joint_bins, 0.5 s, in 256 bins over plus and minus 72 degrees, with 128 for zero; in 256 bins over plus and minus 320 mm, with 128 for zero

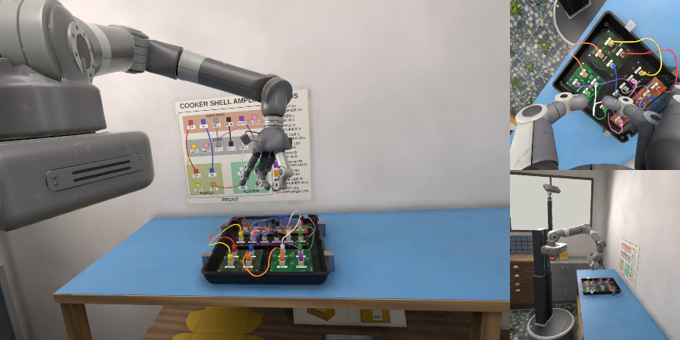R joints -40 75 -72 100 -85 -92 96, 563 -66 225, -21 1 -98, 50 86 -10, 21, tips 0 -23 157, 30 125 157, 0 21 160, -30 125 157. Torso joints 988. Base. Camera -128 -424 437, 85 50 -19, 49 -87 -8

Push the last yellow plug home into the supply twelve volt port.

173 120 150 99 147 97 181 36 128 128 128 128 128 128 128 128 128 128 128 128 128 128 128 128
